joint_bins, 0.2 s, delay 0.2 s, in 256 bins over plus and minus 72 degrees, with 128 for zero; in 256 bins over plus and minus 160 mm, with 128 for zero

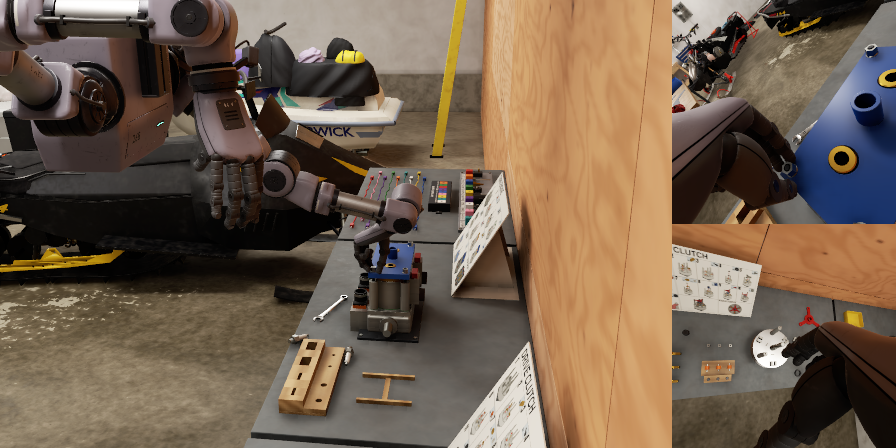R joints 1 118 97 -71 82 -137, 377 -456 1452, -40 23 -89, 71 -54 -46, 96, tips 15 -12 123, 26 105 124, 5 106 125, -16 106 122, -40 102 103. L joints 39 5 36 -15 -108 150, 485 391 990, 1 1 -100, 90 -43 0, 15, tips 9 -29 125, 22 -59 125, 5 -59 125, -11 -40 66, -27 -38 59. Torso joints 698. Base. Camera 692 -1421 1753, -16 93 -33, 99 16 -2

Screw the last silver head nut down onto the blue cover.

128 128 128 128 128 128 255 128 128 128 128 128 128 128 128 128 128 128 128 128 128 128 112 125 152 109 138 89 0 129 123 126 127 131 127 128 129 127 128 129 127 128 128 126 128 128 128 128
